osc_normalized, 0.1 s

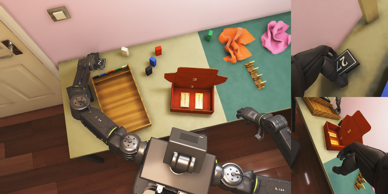R 372 -259 172, 0 0 -100, 50 87 0, 29, tips 12 19 104, 17 60 105, 4 60 105, -10 60 102, -23 62 92. L 534 605 6, 0 0 -100, -98 -21 0, 36, tips 13 -6 96, 13 -73 96, 5 -37 54, -8 -34 49, -18 -34 44. Base. Camera -28 59 1448, 28 13 -95, 29 -96 -5

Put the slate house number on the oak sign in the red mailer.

[0.000, 0.000, 0.000, 0.000, 0.000, 0.000, 0.29, 0.000, 0.000, 0.000, 0.000, 0.000, 0.000, 0.000, 0.000, 0.000, 0.000, 0.000, 0.000, 0.000, 0.000, 0.000, -0.008, -0.009, 0.109, 0.000, 0.000, 0.000, 0.46, 0.000, 0.000, 0.000, 0.000, 0.000, 0.000, 0.000, -0.006, -0.008, -0.006, -0.006, -0.004, 0.000, 0.000, 0.000, 0.000, 0.000, 0.000]
